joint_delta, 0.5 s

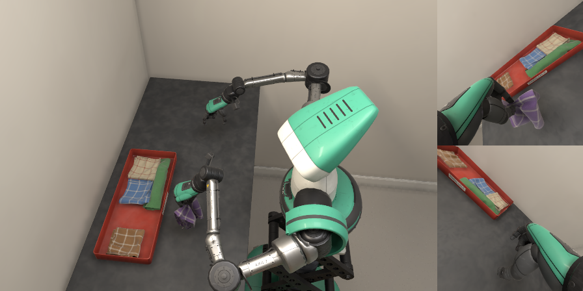R joints 57 107 -56 118 95 -46 5, 420 -423 1020, 0 1 -100, 98 17 0, 47, tips 15 4 124, 15 89 125, 6 43 74, -10 40 66, -21 39 59. L joints 81 33 -69 116 51 -99 73, 466 36 1045, -4 0 -100, -100 0 4, 0, tips 13 -40 123, 16 -55 124, 7 -45 63, -10 -43 56, -22 -42 51. Torso joints 280. Base. Camera 253 820 2229, 8 -67 -74, -99 -12 0

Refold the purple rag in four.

R500498500498500499499501t500500500i500500500m500500499r500500500l500500500 L503474494481494496506500t503491497i502510496m500500500r500500500l500500500 B500513500
